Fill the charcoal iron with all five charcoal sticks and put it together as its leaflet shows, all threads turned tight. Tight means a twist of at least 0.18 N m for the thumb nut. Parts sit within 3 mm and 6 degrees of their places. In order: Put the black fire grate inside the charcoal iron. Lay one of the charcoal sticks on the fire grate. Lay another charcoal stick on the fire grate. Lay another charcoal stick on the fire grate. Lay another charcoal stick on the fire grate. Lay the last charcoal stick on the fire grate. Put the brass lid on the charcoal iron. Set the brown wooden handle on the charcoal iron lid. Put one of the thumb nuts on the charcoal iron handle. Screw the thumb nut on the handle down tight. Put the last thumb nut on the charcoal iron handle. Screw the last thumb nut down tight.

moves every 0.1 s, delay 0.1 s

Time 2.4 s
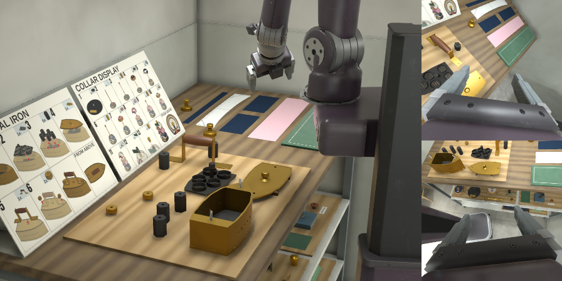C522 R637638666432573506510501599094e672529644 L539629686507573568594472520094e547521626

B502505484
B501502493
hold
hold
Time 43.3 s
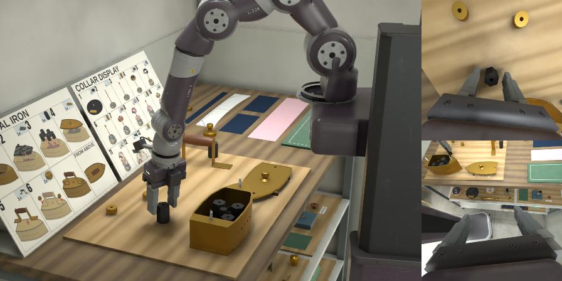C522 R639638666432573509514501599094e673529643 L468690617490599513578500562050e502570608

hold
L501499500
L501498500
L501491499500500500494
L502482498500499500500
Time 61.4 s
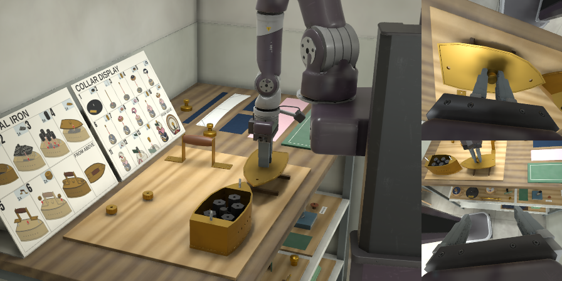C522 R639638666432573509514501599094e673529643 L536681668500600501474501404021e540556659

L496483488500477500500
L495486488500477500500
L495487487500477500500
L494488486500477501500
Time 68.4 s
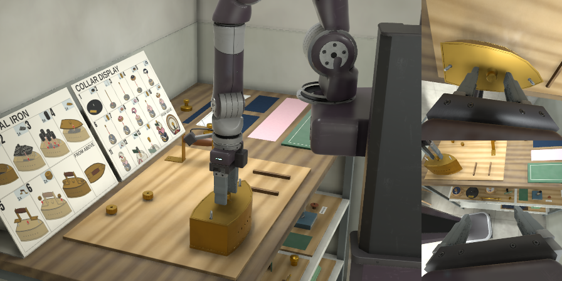C522 R639638666432573509514501599094e673529643 L507675605499600501539500592056e517549604

L494476534502521499500
L494485536503528499500
L494493534504532499500
L494497532505533500500
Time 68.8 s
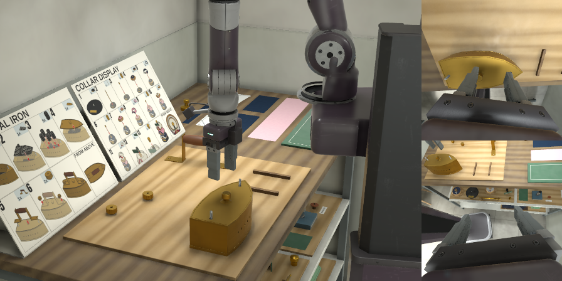C522 R639638666432573509514501599094e673529643 L504665618500600503564498577056e513539614

L495498530506533501500
L495499530506533501500
Re500501500 L495499531505533501500e490502520
L494500532506534502500e493502519
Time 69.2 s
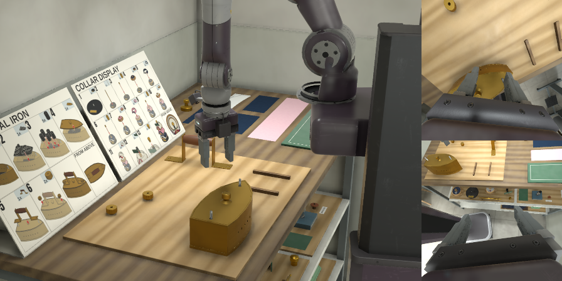C522 R639638666432573509514501599094e673529643 L502665631502600510593495537056e510539623

L494500531506534503500e498503516
L494500531506533503500e499504516
Re500500501 L494499530506532504500e499504515
L495499530507532504500
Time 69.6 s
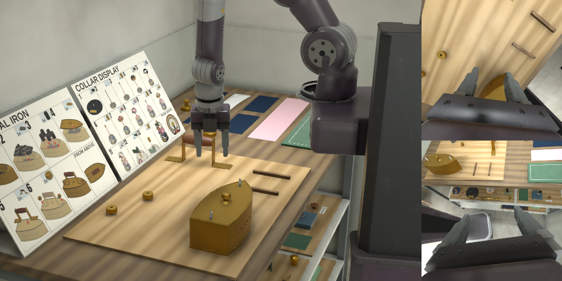C522 R639638666432573509514501599094e673529644 L499665645505599515599497487056e508540631

L494500530507532505500
L494500530507532505500
L494499530507532505500
L494499530507532506500
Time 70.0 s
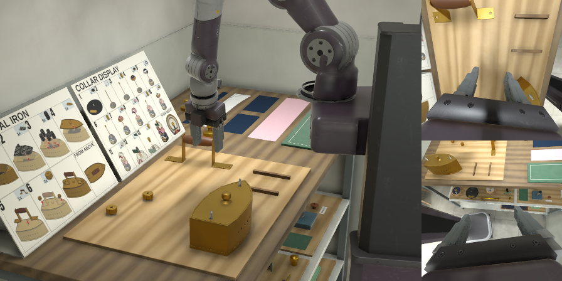C522 R639638666432573509514501599094e673529643 L496665659507597521581507442056e508542637

L494499530507531507500
L494499530507531507500
L495500530507531507500
L495500530508532508500
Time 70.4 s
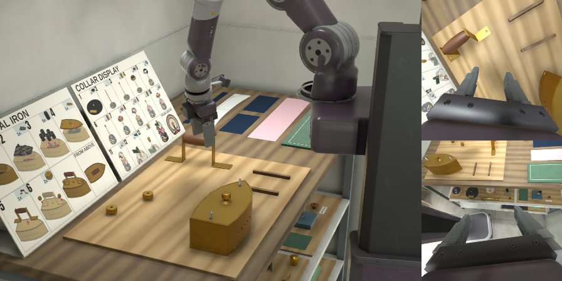C522 R639638666432573509514501599094e673529643 L494666673509596526544520412056e509546642

L494500530508531509500
L494501532508530509500
L494502535508528508500
L494505538507523507500
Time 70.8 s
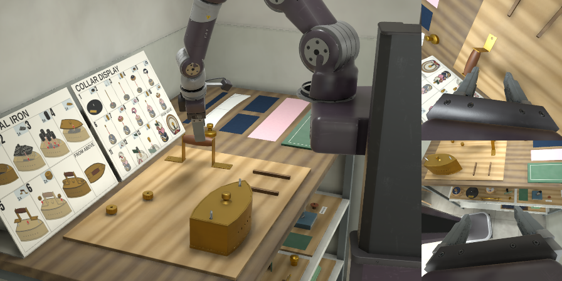C522 R639638666432573509514501599094e673529643 L491666687511594532496532406056e510551647

L495507533505515505500
L497508523502507502500
L499506512501501501500
hold
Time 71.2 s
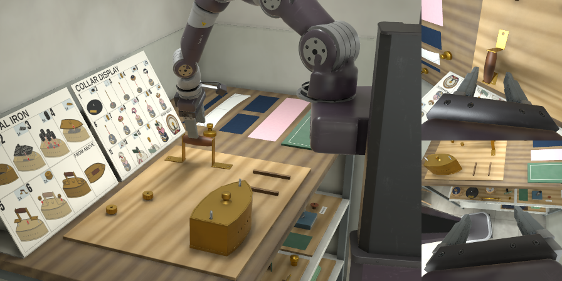C522 R639638666432573509514501599094e673529643 L489670701513593535470537412056e510559654

L501499499
hold
hold
L501503501
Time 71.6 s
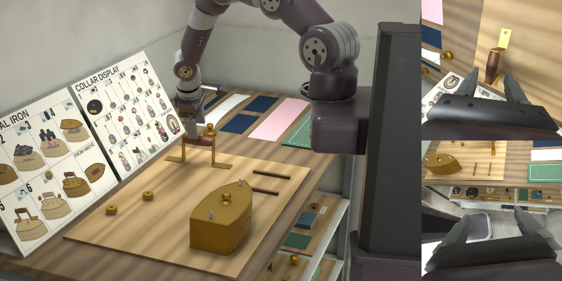C522 R639638666432573509514501599094e673529643 L489671702512593535470537412056e510560654

L501509503
L502515505
L503520506
L504519507
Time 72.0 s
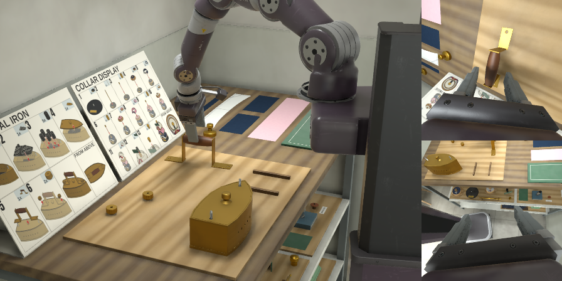C522 R639638666432573509514501599094e673529643 L489675703512593535470537412056e510564656

L503516506
L502511504
L502506501
L502502500
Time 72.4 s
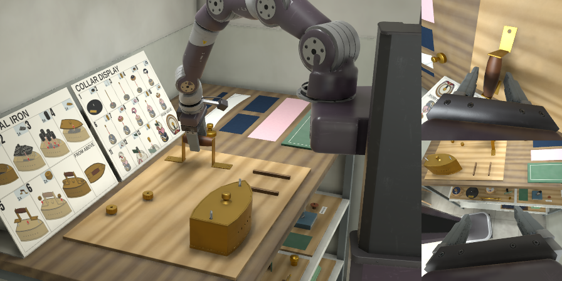C522 R639638666432573509514501599094e673529643 L490683707512593535470537412056e510571658

hold
hold
hold
L500498499500500500464
hold
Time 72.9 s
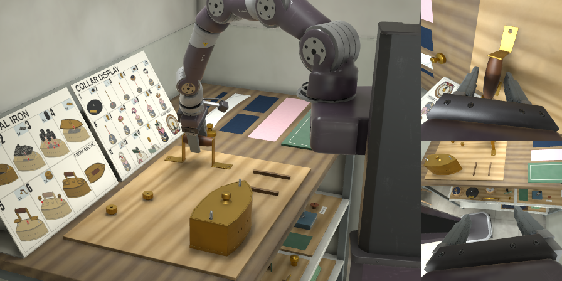C522 R639638666432573509514501599094e673529643 L490683707512593535470537412056e510572659

hold
hold
L501496499
L501490499
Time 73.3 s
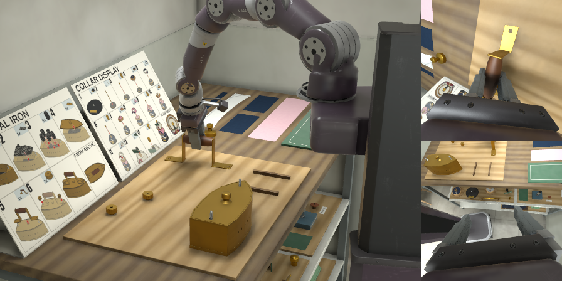C522 R639638666432573509514501599094e673529643 L490683707512593535471537412030e510572659

L502481494500499500500
L504473485500498500500
L505469474500493500500
L506472462500487500500
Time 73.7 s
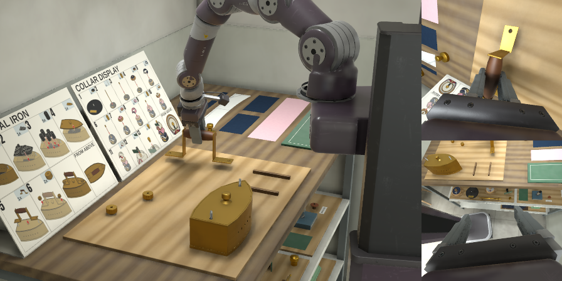C522 R639638666432573509514501599094e673529643 L491677704511593536472537412030e511565657

Re500500499 L508477454500482500500e506467475
L508482450500478500500
L509486448499475500500
L510489447499475499500
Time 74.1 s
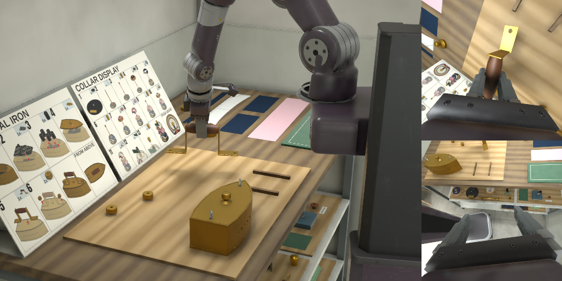C522 R639638666432573509514501599094e673529643 L493667686502592538495538408030e514550645

L510490447499475499500
L509490447499475500500
L509490447499475500500
L509490447499475500500
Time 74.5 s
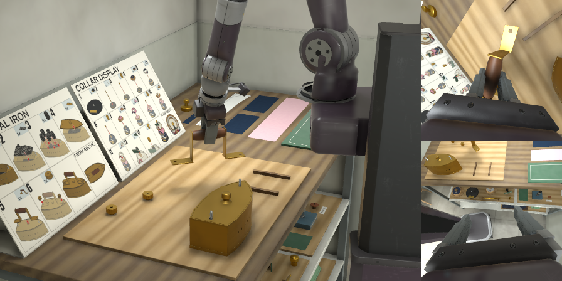C522 R639638666432573509514501599094e673529643 L497662664488593536530538412030e525544629

L509490446499474500500e527490469
Re500500499 L509490447500474500500e520488474
Re500500498 L509490447499475500500e512486479
Re500500498 L508491447499475500500e505485481
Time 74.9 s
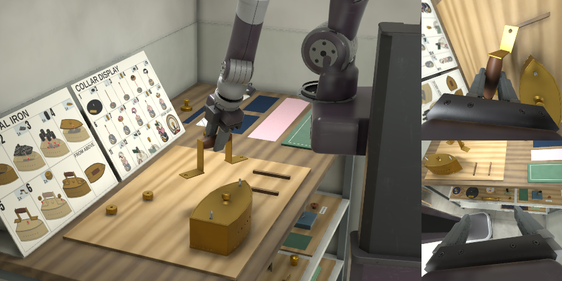C522 R639638666432573509514501599094e673529643 L500658641475592529561538430030e536539615

Re500500499 L508492448499476500500e501486481
Re500500499 L508493448499478500500e497488479
Re501500499 L508495453499483500500e492492478
L507499460499490500500e488496477
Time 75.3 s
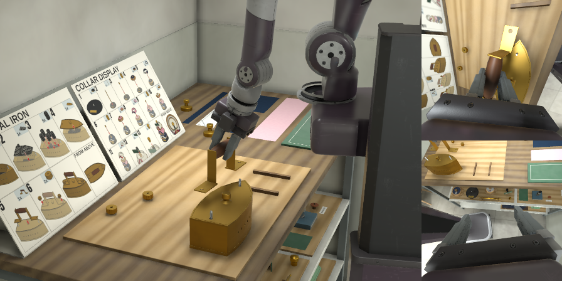C522 R639638666432573509514501599094e673529643 L504655619467592519581538455030e536533606

Re501499502 L505502471499495500500e488501480
L503505482
L501505491
L500502497
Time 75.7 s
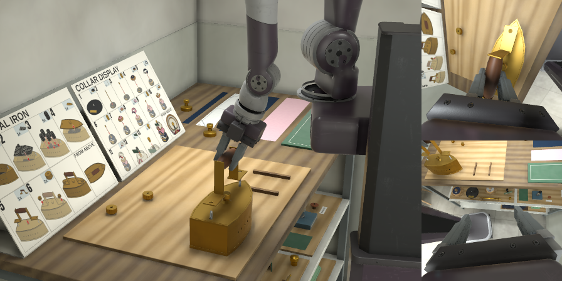C522 R639638666432573509514501599094e673529643 L506656606465593515585538463030e531533598

hold
hold
L501499499
L501500499
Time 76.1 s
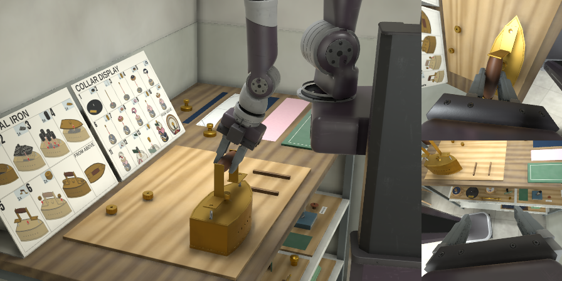C522 R639638666432573509514501599094e673529643 L506657605465593515585538463030e531534597

L500501499501500500500
L500503499
L501504498
L501504499
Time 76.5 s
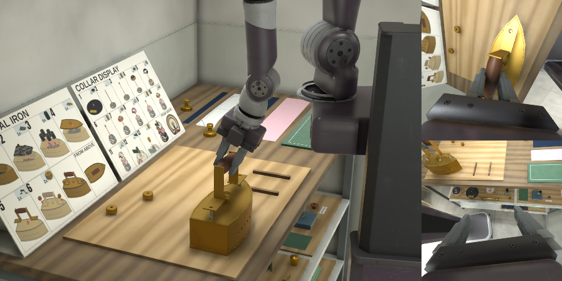C522 R639638666432573509514501599094e673529643 L506658605465593516585538463030e530535597

L500504499
L501504500
L501504500
L500504499
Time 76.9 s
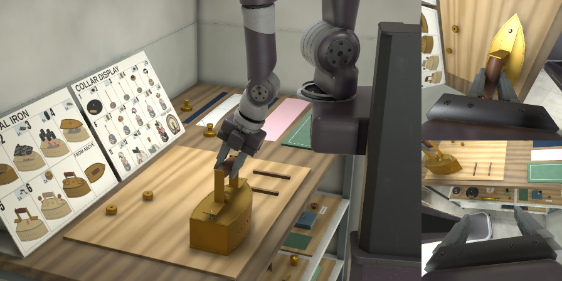C522 R639638666432573509514501599094e673529643 L506660605465593516585538463030e528538596

L501504499
L501504500
L500504500
L501504499
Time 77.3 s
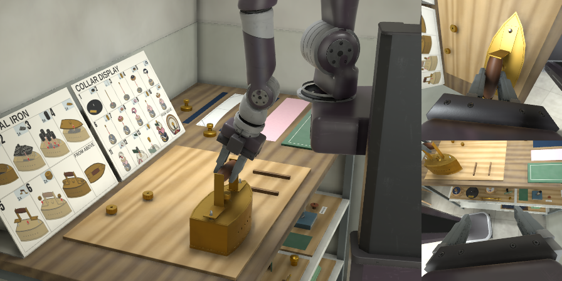C522 R639638666432573509514501599094e673529643 L506663605465592516585538463030e527540596

L501503499
L500501500
hold
hold
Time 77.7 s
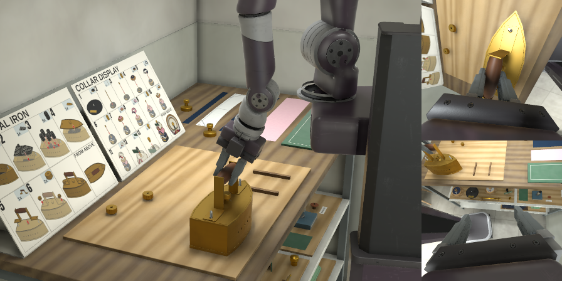C522 R639638666432573509514501599094e673529643 L506664605465593516585538463030e526542596

L501499499
hold
L501500500500500500516
hold
hold
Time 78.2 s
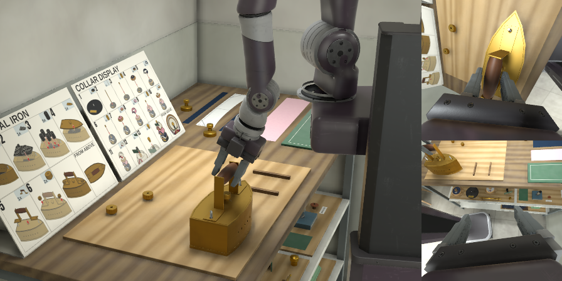C522 R639638666432573509514501599094e673529643 L506664605465592516585538463046e526542596

hold
L502495498
L505486497
L506473496500499500500
L508459495501498499500
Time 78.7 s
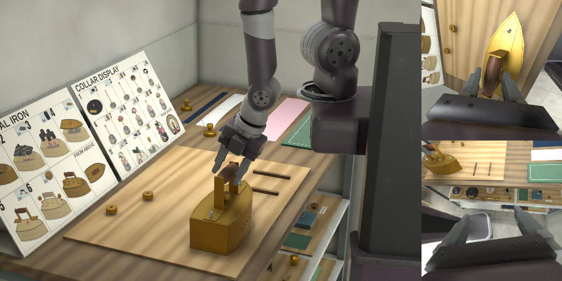C522 R639638666432573509514501599094e673529643 L507662604465592516585538463046e528539595

L496464499504496496500
L472484507507492493500
L453505513509490491500
L448519515510488489500
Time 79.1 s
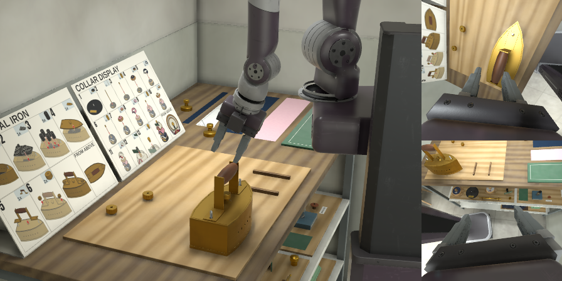C522 R639638666432573509514501599094e673529643 L504648605469593518589535471046e530526596

L449526515510487489500
L452528515508488489500
L456527515504488490500
L459524513500489491500
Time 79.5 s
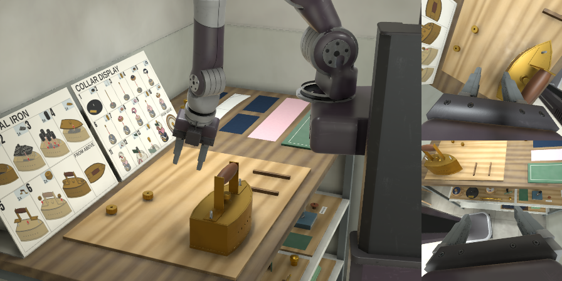C522 R638638666432573509514501599094e673529643 L482659612482595526597521492046e504536597

L461521512497490493500
L465520510495490494500
L467518510494491495500
L467517510493491495500
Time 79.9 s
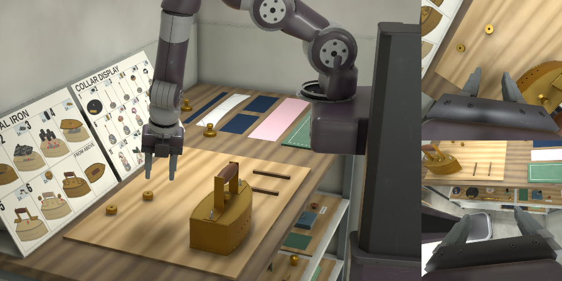C522 R639638666432573509514501599094e673529643 L466669617491597521599508506046e492547605

L464519510491490495500
L461522511489490495500
L460523511490491496500
L462521510492493497500
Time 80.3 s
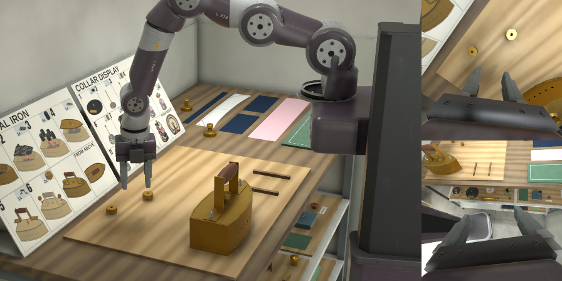C522 R639638666432573509514501599094e673529643 L450678622498600508598501520046e487561613

L470517508496495499500
L481512506
L489506503
L496501501500500501500
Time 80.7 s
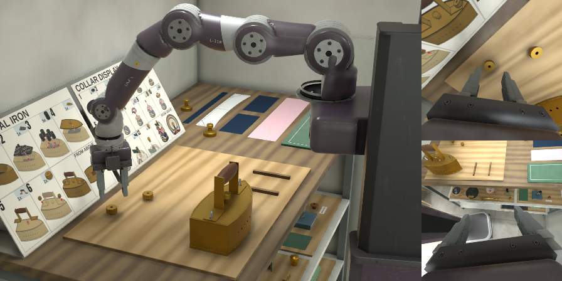C522 R638638666433573509514501599094e673529643 L437686626501600500596499527046e484578618

hold
hold
L501500500
L501505500
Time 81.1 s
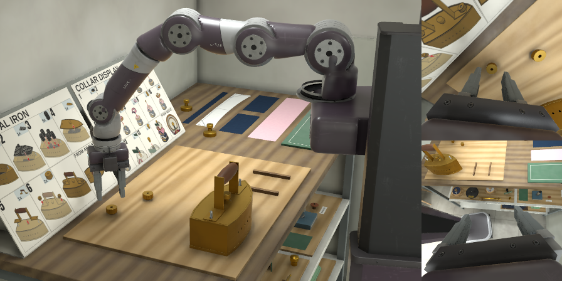C522 R639638666432573509514501599094e673529643 L436687626500600500596500527046e484580618

L501510499
L501516499
L501519499
L500516499500500501500
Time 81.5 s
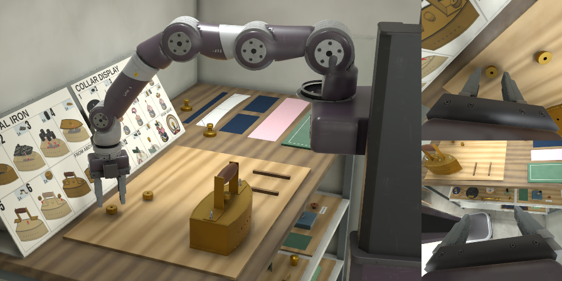C522 R639638666432573509514501599094e673529643 L436692626501600500596499527046e484584618

L500510499
L501504500
hold
hold
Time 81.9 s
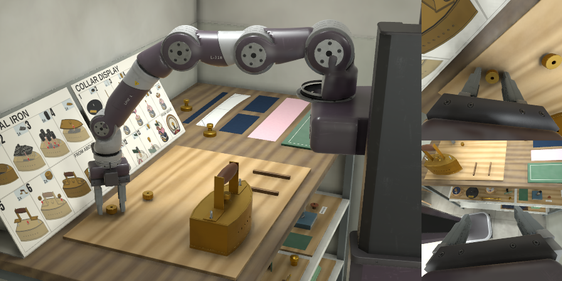C522 R639638666432573509514501599094e673529643 L436697626500600500596500527046e484590618

hold
L501499499500500500471
hold
hold
hold
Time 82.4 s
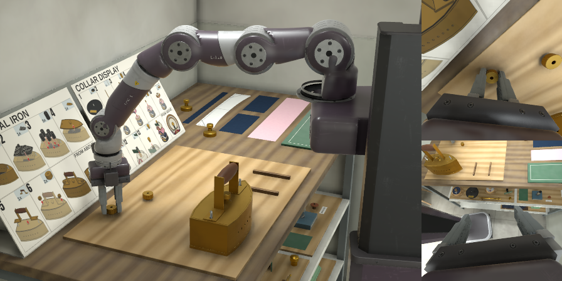C522 R639638666432573509514501599094e673529643 L436697626500600500596500527027e484590618

L501497499
L501490499
L501479499
L506465496500497500500
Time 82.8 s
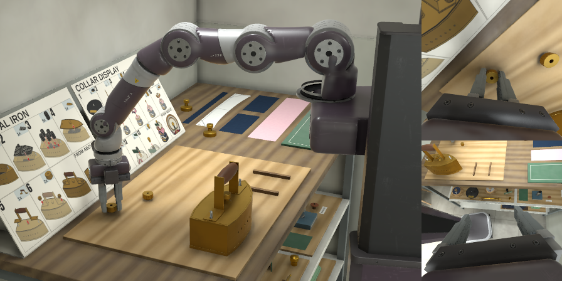C522 R639638666432573509514501599094e673529643 L436694626500600500596500527027e484588618

L513454492500494500500
L522452485500489499500
L531454478500485499500
L538462474500483499500
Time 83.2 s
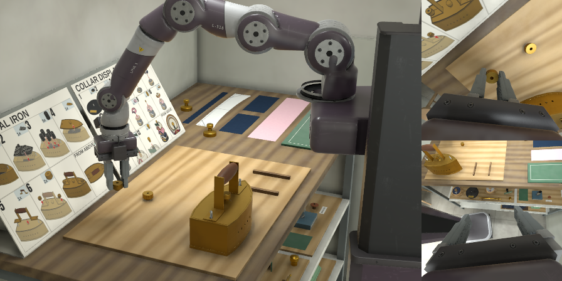C522 R639638666432573509514501599094e673529643 L442676622499600500592501539027e485567616

L542468471500482499500
L545474470499482499500
L546477468499482499500
L547479468500482498500
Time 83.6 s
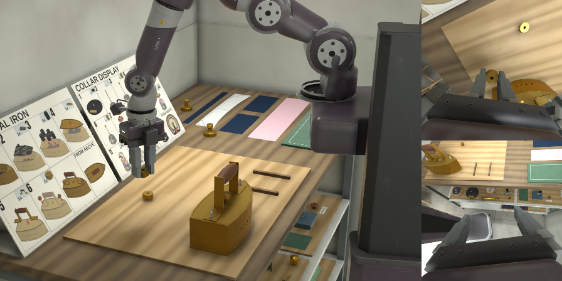C522 R639638666432573509514501599094e673529643 L460663609499600500579501561027e493546609

L548480468500482498500
L547482468500482499500
L548486468500482499500
L548497468499482499500
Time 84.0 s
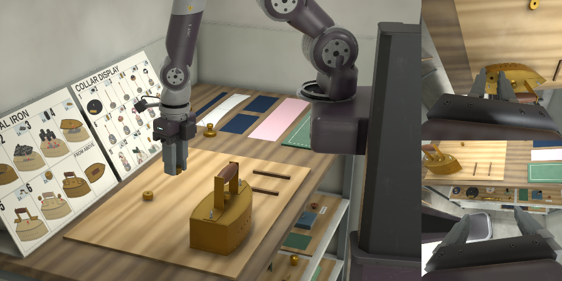C522 R639638666432573509514501599094e673529643 L480655595499600501560500580027e502533599

L545510470499483499500
L533524478500488499500e495518474
Re499501498 L520533486500493499500e488529480
Re500500500 L509529493500496500500e488527488
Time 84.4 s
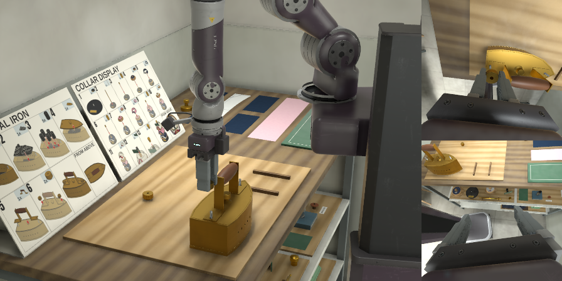C522 R639638666432573509514501599094e673529643 L497662584500600500542500591027e505534588

L503518498
L502508500
L502502500
hold
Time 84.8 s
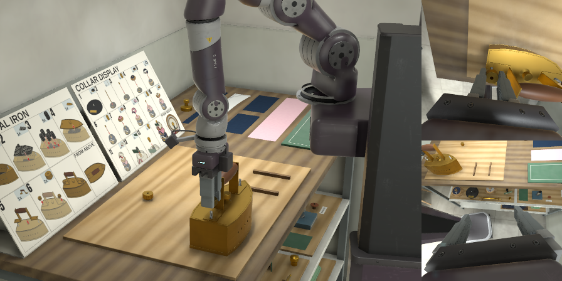C522 R639638666433573509514501599094e673529643 L498669583500600500540500592027e500542584

hold
hold
L500501500
L500503500
L501504500
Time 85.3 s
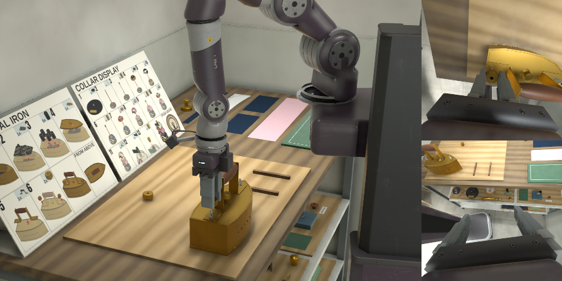C522 R639638666432573509514501599094e673529643 L498670583500600500540500592027e500543584

L501504500
L501504500
L501504500
L501504500
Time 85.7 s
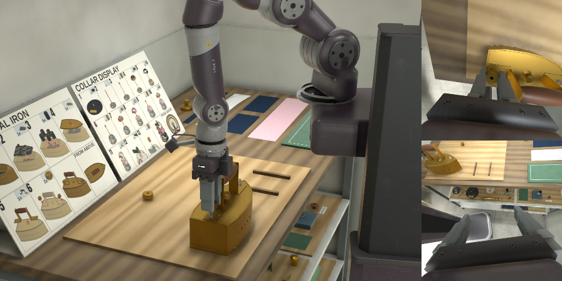C522 R639638666432573509514501599094e673529643 L498672583500600500540500592027e499545584

L500504500
L500504500
L501504500
L501504499
